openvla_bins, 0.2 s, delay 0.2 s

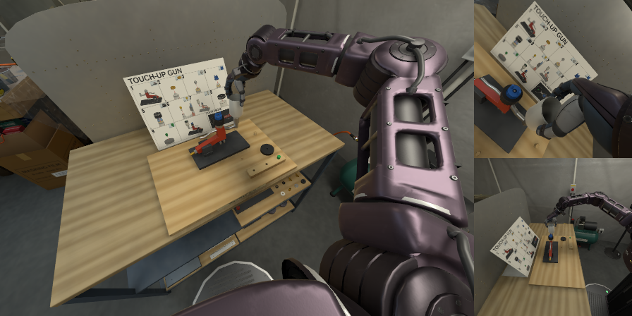R -5 -207 556, 1 64 77, -61 -60 52, 54, tips 13 6 105, 20 72 105, 5 72 105, -8 33 56, -18 33 49. Base. Camera 1380, 0 -64 -77

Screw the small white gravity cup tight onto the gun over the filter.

128 128 128 129 104 100 137 128 130 128 128 127 128 128 127 128 128 128 128 128 128 128 128 128 128
